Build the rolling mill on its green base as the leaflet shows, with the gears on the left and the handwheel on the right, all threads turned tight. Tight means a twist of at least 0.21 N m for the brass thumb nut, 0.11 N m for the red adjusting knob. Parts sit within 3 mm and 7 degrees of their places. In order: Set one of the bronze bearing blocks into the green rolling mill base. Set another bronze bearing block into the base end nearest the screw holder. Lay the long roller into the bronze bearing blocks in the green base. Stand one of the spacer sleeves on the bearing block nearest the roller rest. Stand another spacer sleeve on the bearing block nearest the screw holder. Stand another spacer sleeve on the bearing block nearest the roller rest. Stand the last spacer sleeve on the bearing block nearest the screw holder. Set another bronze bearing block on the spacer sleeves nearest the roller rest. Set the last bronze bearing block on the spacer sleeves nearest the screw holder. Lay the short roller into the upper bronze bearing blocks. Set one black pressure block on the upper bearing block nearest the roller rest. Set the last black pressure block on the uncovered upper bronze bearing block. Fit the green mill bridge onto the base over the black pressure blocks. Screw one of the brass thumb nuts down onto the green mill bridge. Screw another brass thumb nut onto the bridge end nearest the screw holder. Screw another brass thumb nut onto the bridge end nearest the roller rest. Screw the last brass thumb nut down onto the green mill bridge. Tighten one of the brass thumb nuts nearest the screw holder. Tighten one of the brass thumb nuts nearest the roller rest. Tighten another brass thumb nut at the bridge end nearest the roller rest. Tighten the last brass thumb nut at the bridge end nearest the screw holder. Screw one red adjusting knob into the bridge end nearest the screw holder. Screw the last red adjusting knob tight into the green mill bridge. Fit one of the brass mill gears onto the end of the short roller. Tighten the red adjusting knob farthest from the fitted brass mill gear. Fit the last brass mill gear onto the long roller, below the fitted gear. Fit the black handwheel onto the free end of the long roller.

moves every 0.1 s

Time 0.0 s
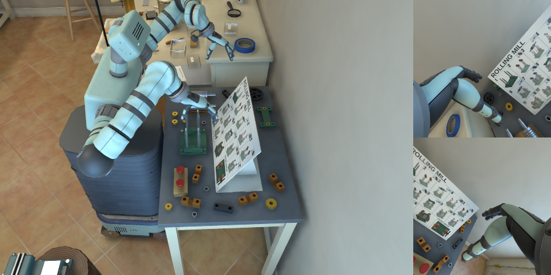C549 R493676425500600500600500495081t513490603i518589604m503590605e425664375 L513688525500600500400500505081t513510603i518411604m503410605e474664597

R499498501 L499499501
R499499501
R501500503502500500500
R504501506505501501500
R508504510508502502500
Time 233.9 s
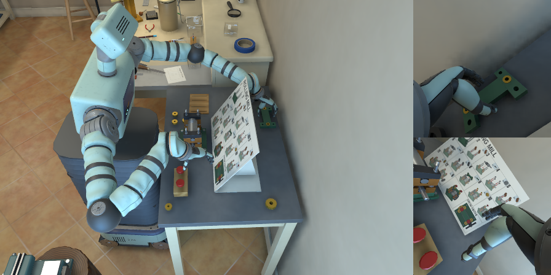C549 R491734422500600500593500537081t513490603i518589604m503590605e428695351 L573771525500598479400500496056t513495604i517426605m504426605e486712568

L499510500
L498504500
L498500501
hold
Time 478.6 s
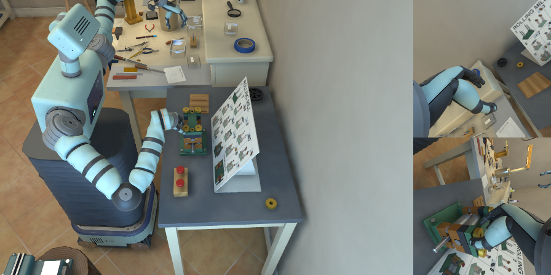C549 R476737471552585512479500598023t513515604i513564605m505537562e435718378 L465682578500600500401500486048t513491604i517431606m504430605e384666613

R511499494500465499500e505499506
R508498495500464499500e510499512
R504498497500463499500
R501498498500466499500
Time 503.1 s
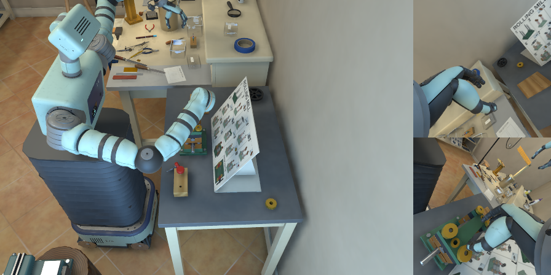C549 R486730480500600500472500596036t513506605i512573605m505536562e452699401 L465682578500600500401500486048t513491604i517431606m504430605e384666613

R498498494
R497499494
R496499494
R496499494
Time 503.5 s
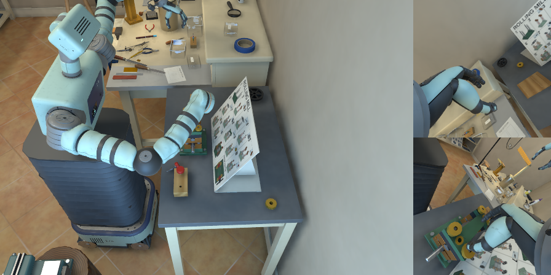C549 R485730477500600500472500596036t513506605i512573605m505536562e451699399 L465682578500600500401500486048t513491604i517431606m504430605e384666613

R495499495
R494498496
R494498496
R494499497
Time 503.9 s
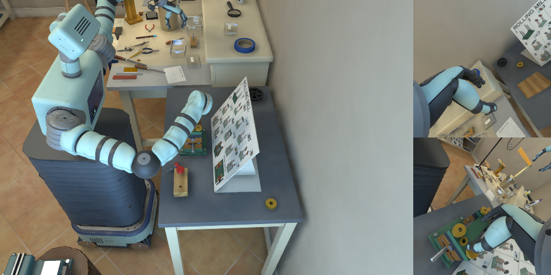C549 R483730476500600500472500596036t513506605i512573605m505536562e451699396 L465682578500600500401500486048t513491604i517431606m504430605e384666613

R494499498
R493498499
R493498500
R494498501
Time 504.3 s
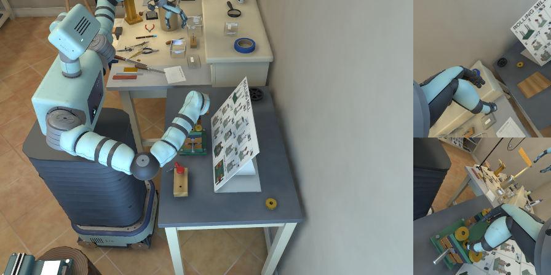C549 R481730476500600500472500596036t513506605i512573605m505536562e450699395 L465682578500600500401500486048t513491604i517431606m504430605e384666613

R494499501
R494499501
R495499502
R496498503
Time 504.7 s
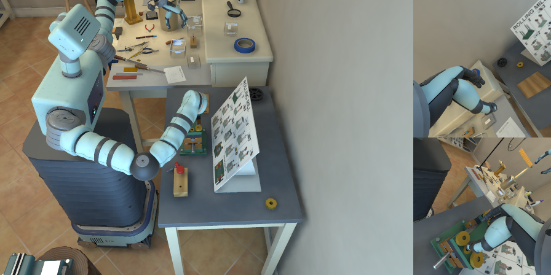C549 R479730477500600500472500596036t513506605i512573605m505536562e450699395 L465682578500600500401500486048t513491604i517431606m504430605e384666613

R496498504
R496499504
R497499505
R498498505
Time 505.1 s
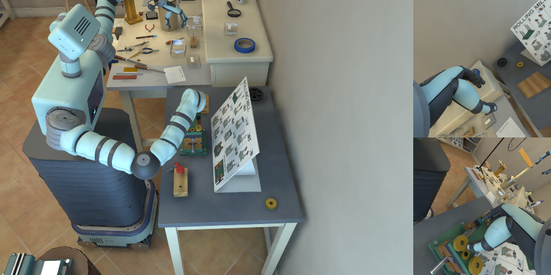C549 R478730479500600500472500596036t513506605i512573605m505536562e451699396 L465682578500600500401500486048t513491604i517431606m504430605e384666613

R499498504
R500499504
R501499504
R501498504
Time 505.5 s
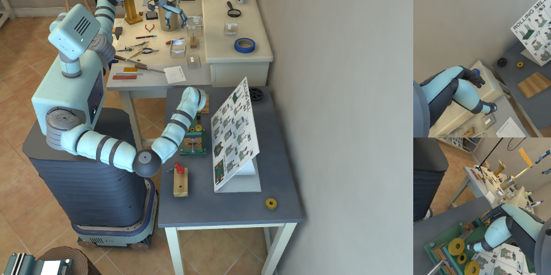C549 R478730481500600500472500596036t513506605i512573605m505536562e451699398 L465682578500600500401500486048t513491604i517431606m504430605e384666613

R502498504
R503499503
R503499502
R503498502
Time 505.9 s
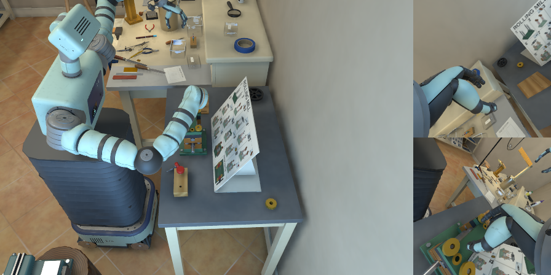C549 R480730483500600500472500596036t513506605i512573605m505536562e452699401 L465682578500600500401500486048t513491604i517431606m504430605e384666613

R504498501
R504498500
R504498499
R504499498
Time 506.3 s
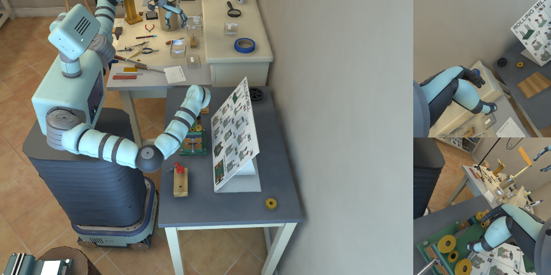C549 R482730484500600500472500596036t513506605i512573605m505536562e453699402 L465682578500600500401500486048t513491604i517431606m504430605e384666613

R504499497
R504498497
R504498497
R503499496
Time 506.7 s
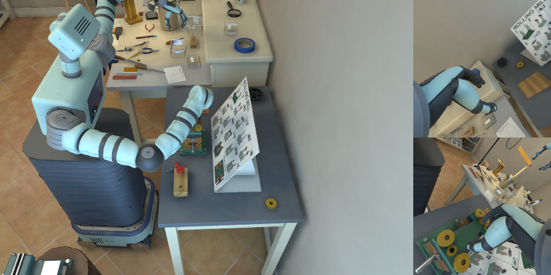C549 R484730483500600500472500596036t513506605i512573605m505536562e453699403 L465682578500600500401500486048t513491604i517431606m504430605e384666613

R502499495
R502498494
R501498494
R500499494
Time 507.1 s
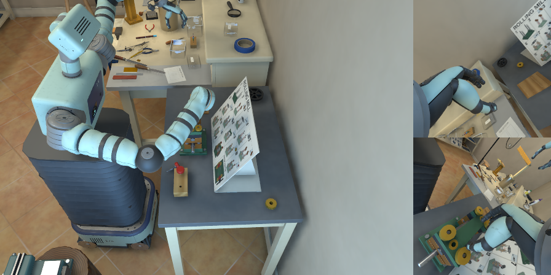C549 R486730481500600500472500596036t513506605i512573605m505536562e453699402 L465682578500600500401500486048t513491604i517431606m504430605e384666613

R499499493
R499498493
R498498494
R497499494
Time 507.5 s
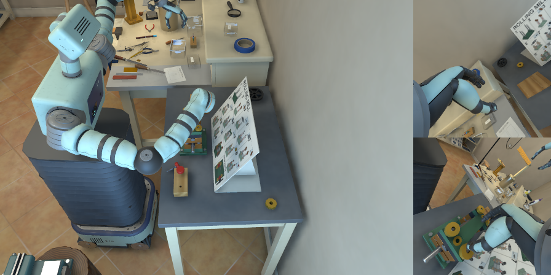C549 R486730479500600500472500596036t513506605i512573605m505536562e452699400 L465682578500600500401500486048t513491604i517431606m504430605e384666613

R496499494
R495499494
R495499495
R495498496
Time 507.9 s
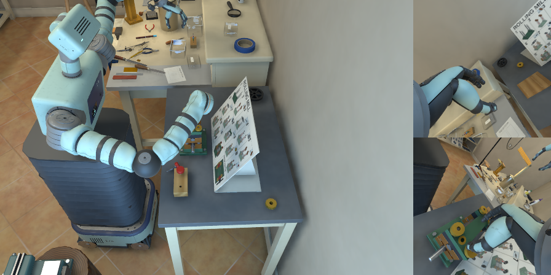C549 R484730476500600500472500596036t513506605i512573605m505536562e451699397 L465682578500600500401500486048t513491604i517431606m504430605e384666613

R494498497
R494498498e499497496
R493499498
R493499499
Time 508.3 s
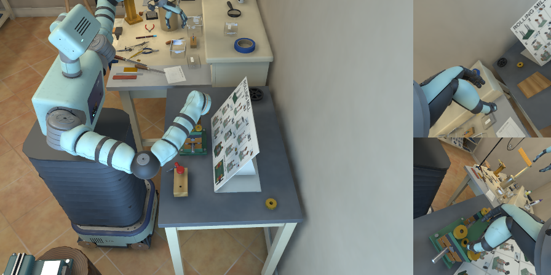C549 R482730476500600500472500596036t513506605i512573605m505536562e450698395 L465682578500600500401500486048t513491604i517431606m504430605e384666613

R494498499
R494498500
R494499501
R494499502
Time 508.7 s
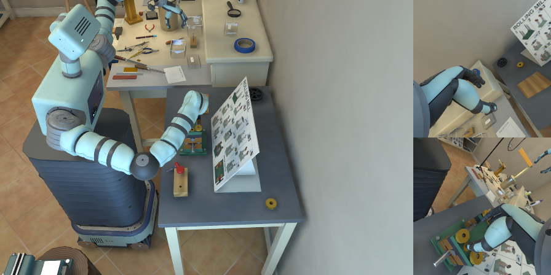C549 R480730476500600500472500596036t513506605i512573605m505536562e450698395 L465682578500600500401500486048t513491604i517431606m504430605e384666613

R495498503
R496498504
R496499504
R496499504
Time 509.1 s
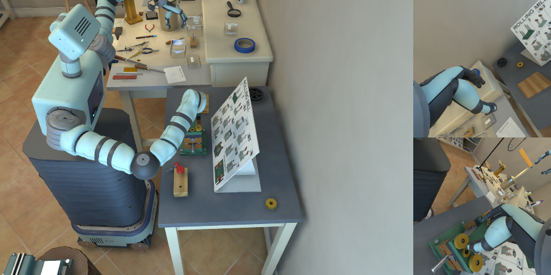C549 R478730478500600500472500596036t513506605i512573605m505536562e450698395 L465682578500600500401500486048t513491604i517431606m504430605e384666613

R497498504
R499498504
R499499505
R500499505
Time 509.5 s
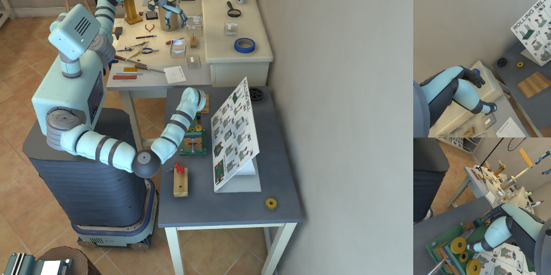C549 R478730480500600500472500596036t513506605i512573605m505536562e451698397 L465682578500600500401500486048t513491604i517431606m504430605e384666613

R501499504
R501499503
R502498503
R503498503
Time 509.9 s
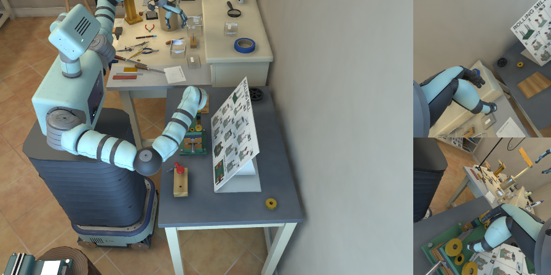C549 R479730483500600500472500596036t513506605i512573605m505536562e452698399 L465682578500600500401500486048t513491604i517431606m504430605e384666613

R503498502
R503499502
R504499501
R504498499
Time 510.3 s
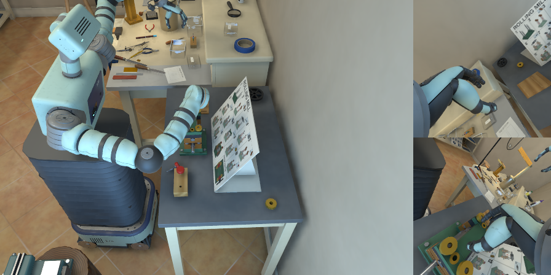C549 R481730484500600500472500596036t513506605i512573605m505536562e453698401 L465682578500600500401500486048t513491604i517431606m504430605e384666613

R504498499
R504499499
R504499497
R504498496
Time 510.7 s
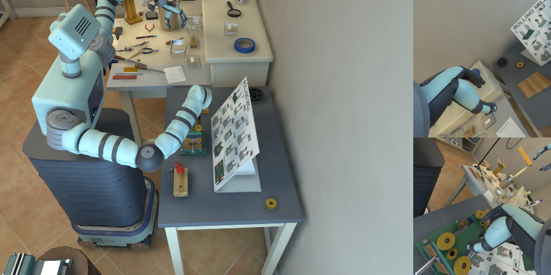C549 R483730483500600500472500596036t513506605i512573605m505536562e453698402 L465682578500600500401500486048t513491604i517431606m504430605e384666613

R504498496
hold
hold
hold
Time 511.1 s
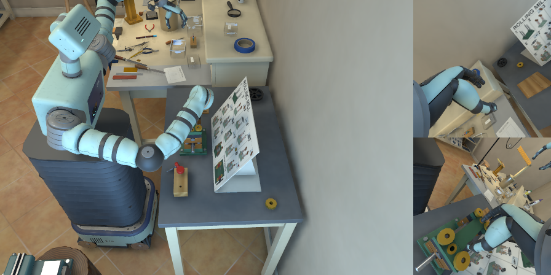C549 R485730483500600500472500596036t513506605i512573605m505536562e453698402 L465682578500600500401500486048t513491604i517431606m504430605e384666613

R503499502t500505500i500495500
R508499503
R509499494i500495500
R508498483
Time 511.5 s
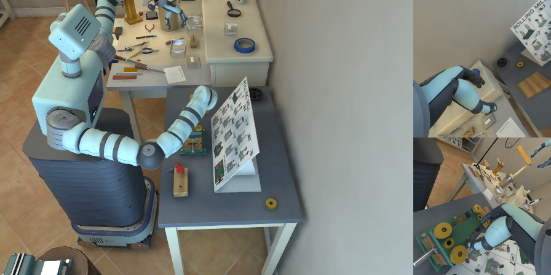C549 R488730482500600500472500596029t513511605i512568605m505536562e453698404 L465682578500600500401500486048t513491604i517431606m504430605e384666613

R503498477t500507499i501493499m500500499
R496498477t500499500i500499500m500500501
R492499483t500504500i500496500m500500499
R490499489t500498500i500503500m500500501
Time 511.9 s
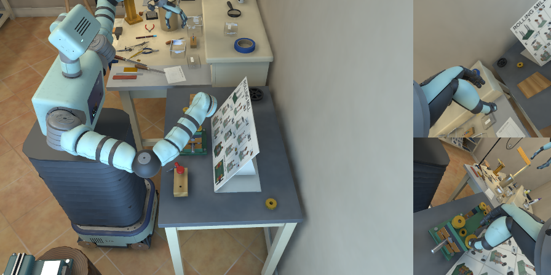C549 R487730473500600500472500596024t513513605i513564605m505536562e451698397 L465682577500600500401500486048t513491604i517431606m504430605e384666613

R490500493i500502500
R491500494
R494499495
hold
